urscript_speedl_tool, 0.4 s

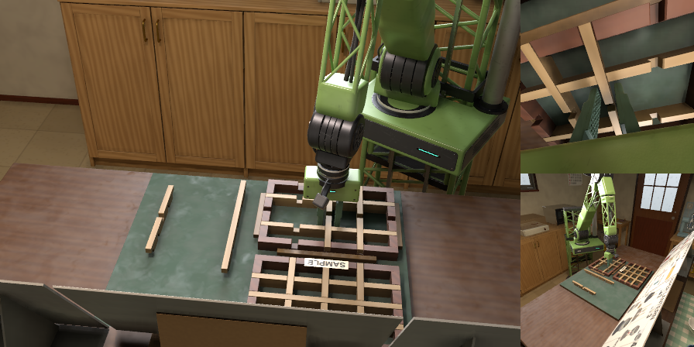R 148 930 1043, 0 100 0, -99 0 11, 24. Camera 954, 0 60 80, 100 0 0

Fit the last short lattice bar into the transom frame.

speedl(in_tool([0.009, 0.057, -0.102, 0.00, 0.00, 0.00]), a=5)
rq_move(188)
